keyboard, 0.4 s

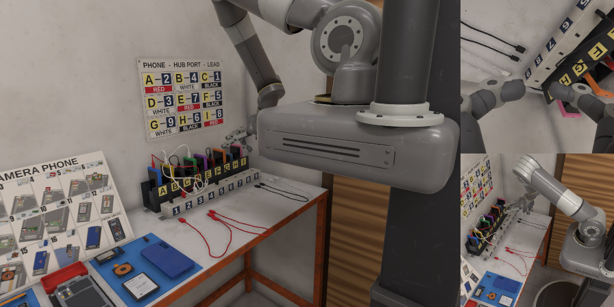R 87 309 1096, -17 91 39, -94 -26 21, 27, tips 0 -26 158, 30 124 157, 0 24 160, -30 125 157. Base. Camera 1267, -1 27 96, 100 4 0

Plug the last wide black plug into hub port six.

> d16 f20 w6 k2 e28 j15
